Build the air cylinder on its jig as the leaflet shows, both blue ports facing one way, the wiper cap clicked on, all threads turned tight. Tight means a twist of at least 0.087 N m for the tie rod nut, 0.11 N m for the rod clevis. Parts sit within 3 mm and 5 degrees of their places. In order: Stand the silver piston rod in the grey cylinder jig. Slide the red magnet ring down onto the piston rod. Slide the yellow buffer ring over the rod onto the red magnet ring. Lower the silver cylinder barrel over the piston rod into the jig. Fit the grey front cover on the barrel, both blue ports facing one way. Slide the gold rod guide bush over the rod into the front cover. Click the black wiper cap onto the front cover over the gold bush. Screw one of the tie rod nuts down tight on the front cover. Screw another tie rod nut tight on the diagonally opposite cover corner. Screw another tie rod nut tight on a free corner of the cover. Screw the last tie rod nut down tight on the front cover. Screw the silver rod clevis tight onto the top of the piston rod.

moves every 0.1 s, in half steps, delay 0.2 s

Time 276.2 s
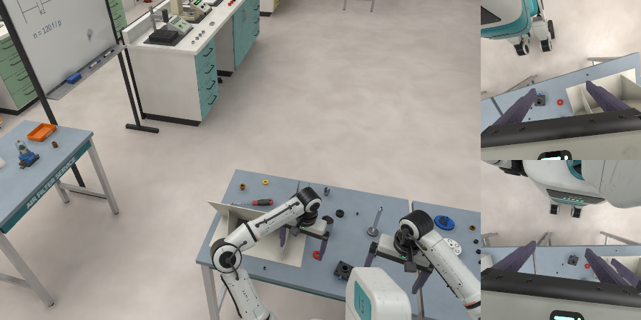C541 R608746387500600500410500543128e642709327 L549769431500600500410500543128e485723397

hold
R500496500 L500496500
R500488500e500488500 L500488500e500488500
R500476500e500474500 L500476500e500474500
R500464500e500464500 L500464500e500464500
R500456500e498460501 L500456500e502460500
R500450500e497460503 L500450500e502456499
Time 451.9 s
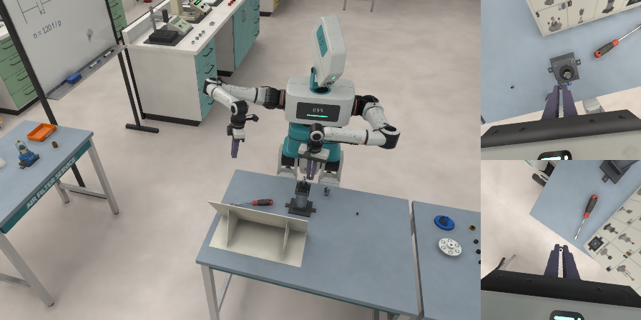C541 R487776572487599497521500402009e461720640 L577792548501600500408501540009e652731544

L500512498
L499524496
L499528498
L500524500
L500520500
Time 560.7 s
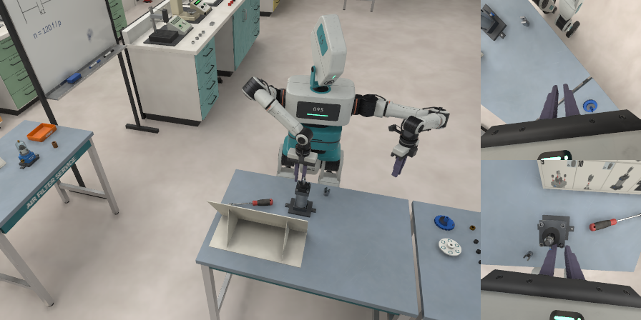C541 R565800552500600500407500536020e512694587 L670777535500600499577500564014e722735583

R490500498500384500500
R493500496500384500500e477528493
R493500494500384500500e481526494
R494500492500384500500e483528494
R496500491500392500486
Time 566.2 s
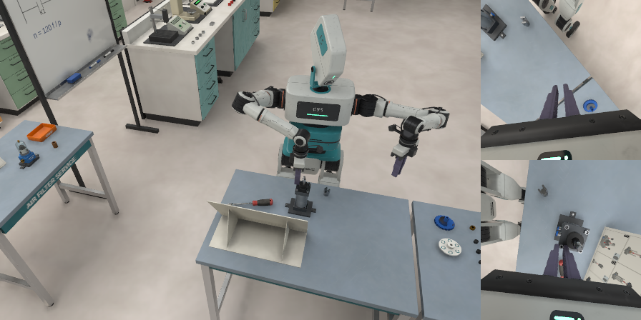C541 R562800550500600500482500402010e500709584 L670777535500600499577500564014e722735583

R505500505500614500500
R507500506500616500500
R507500504500616500500e527464508
R508500502500616500500
R508500500500616502500
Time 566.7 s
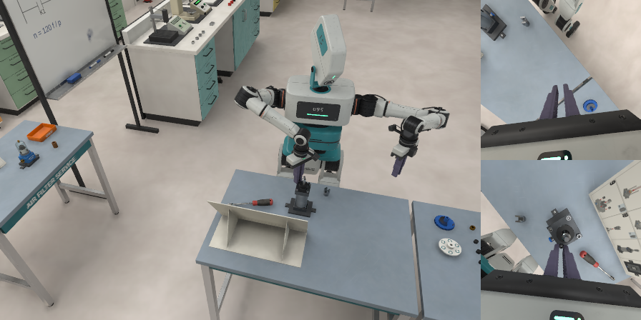C541 R563800551500600500411500455010e503703585 L670777535500600499577500564014e722735583

R509500498500608502510
R505500497500566500504
R502500499500522500500
hold
hold
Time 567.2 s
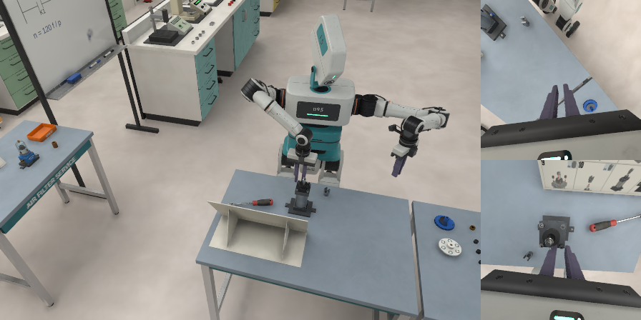C541 R565800551500600500407500537020e511695587 L670777535500600499577500564014e722735583

hold
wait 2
R496500501500450500500
R491500502500400500500
R490500500500386500500e470526495
R492500498500386500500e474526496
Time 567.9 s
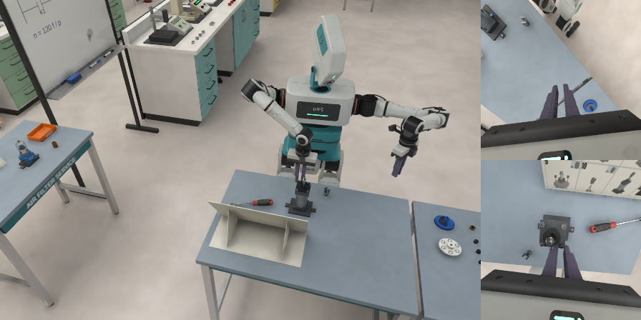C541 R565800551500600500403500522014e510696586 L670777535500600499577500564014e722735583

R494500499500384500500e475530494
R493500496500384500500
R494500492500384500500
R496500491500392500486e487522495
R497500495500434500500e495512497
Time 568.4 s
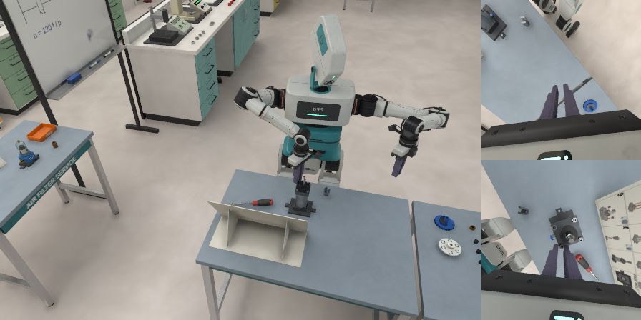C541 R563800551500600500437500423014e502705585 L670777535500600499577500564014e722735583

R500500500500486500500
R501502504500546500500
R503502507502594500500
R506502508500614500500e519470506
R506502508500616500500e525464508
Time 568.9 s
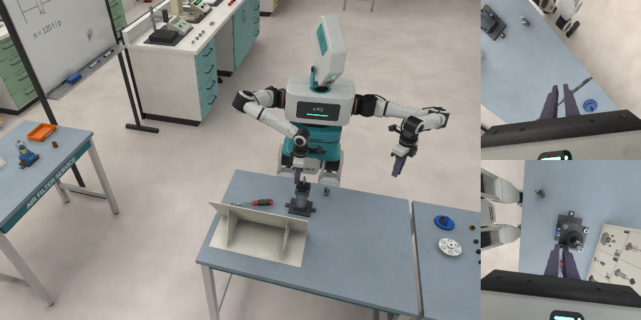C541 R562800550500600500468500405009e501707584 L670777535500600499577500564014e722735583

R509502506500616500500
R509502504500616500500
R510502502500616500500
R508502500500608500510e534470506
R504502499500566500505e523480505
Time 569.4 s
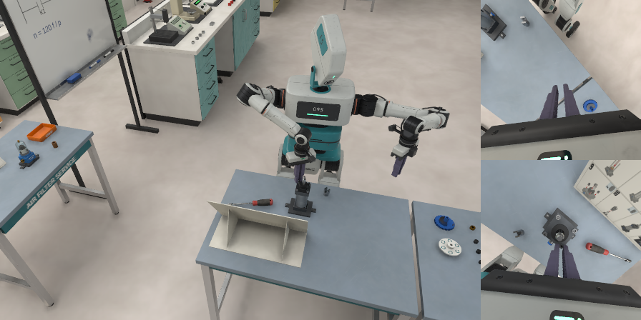C541 R564800551500600500401500487009e507699586 L670777535500600499577500564014e722735583

R500502500502514500500
R496500501502452500500
R494498501500404500500
R492500500500386500500
R490500498500384500500e473528494
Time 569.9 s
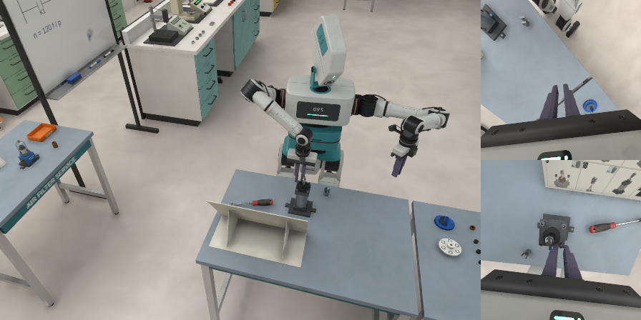C541 R565800551500600501402500522014e510696586 L670777535500600499577500564014e722735583

R491500494500384498500e476526497
R495500495500384498500
R496500493500386500500
R496500491500394500486
R497500495500434500500
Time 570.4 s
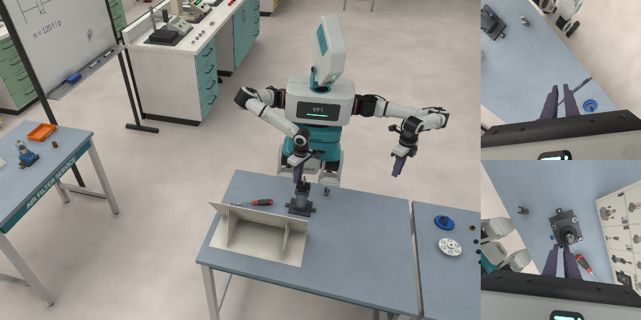C541 R563800551500600501437500422014e502705585 L670777535500600499577500564014e722735583

R498500500500486500500
R501500504500546500500e507482504
R504500507500592500500
R506500508500612500500
R506500508500616500500e521470507
